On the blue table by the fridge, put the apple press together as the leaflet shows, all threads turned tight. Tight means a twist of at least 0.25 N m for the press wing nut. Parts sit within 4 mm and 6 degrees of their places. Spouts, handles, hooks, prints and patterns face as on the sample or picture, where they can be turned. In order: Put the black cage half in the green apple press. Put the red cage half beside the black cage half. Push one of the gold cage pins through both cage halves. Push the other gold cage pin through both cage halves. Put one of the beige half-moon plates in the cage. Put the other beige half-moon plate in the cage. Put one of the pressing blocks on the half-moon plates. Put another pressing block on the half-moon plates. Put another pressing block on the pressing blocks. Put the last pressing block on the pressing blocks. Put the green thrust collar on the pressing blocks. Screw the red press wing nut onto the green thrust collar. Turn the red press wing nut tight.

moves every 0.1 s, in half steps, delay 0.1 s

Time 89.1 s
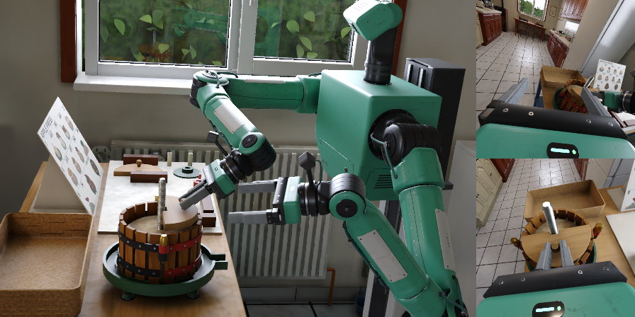C519 R476651600422561486483500598018e486602694 L506624544404520517514487598110e620681547

R502518502
R502520502
R502522504
R502518504
R500512502
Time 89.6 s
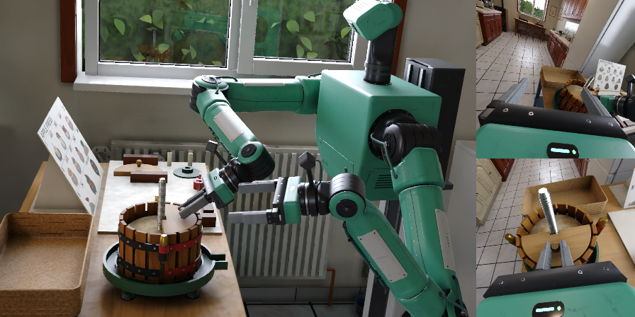C519 R476657600422561486483500598018e486606694 L506624544404520517514487598110e620681547

R502506502
R502500502
hold
hold
R502500502498500500521
hold
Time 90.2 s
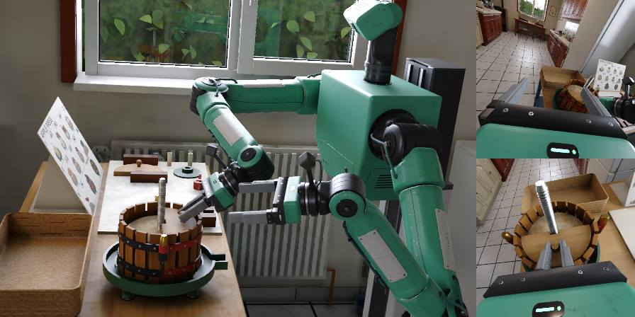C519 R476658600422561486483500599018e486606694 L506624544404520517514487598110e620681547

R500498502500500500500
R500496504
R506488504
R514472504e502478498
R517456521e498472508
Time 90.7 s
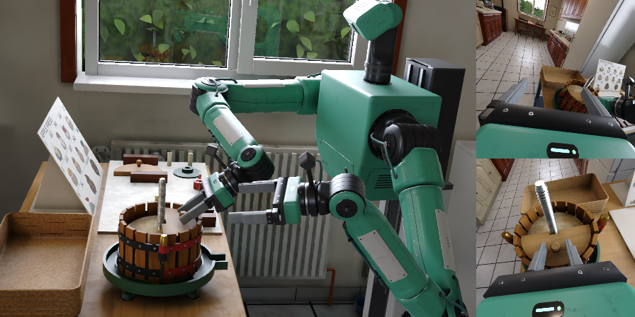C519 R476657601422561486483501599039e486604694 L506624544404520517514487598110e620681547

R516448551500502500500e487474534
R505458580500504498500e478476559
R491474600500506498500e473482579
R481488607500506498500e473488593
R479496609500506498500
